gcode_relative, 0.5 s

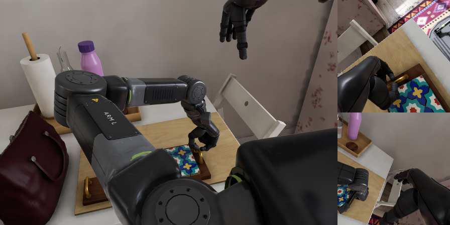R 437 22 409, 0 0 -100, 100 0 0, 96, tips 15 -12 123, 21 106 124, 4 106 125, -13 107 122, -28 104 102. L 464 95 59, -6 38 -92, -10 92 39, 0, tips 17 -35 107, 19 -54 108, 6 -45 63, -10 -42 56, -22 -42 51. Base. Camera -105 247 621, 82 -9 -57, -15 -99 -6

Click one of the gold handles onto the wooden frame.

T2 G91 G1 X0.4 Y0.1 Z-6.5 A0.0 B0.0 C0.0 S0.2
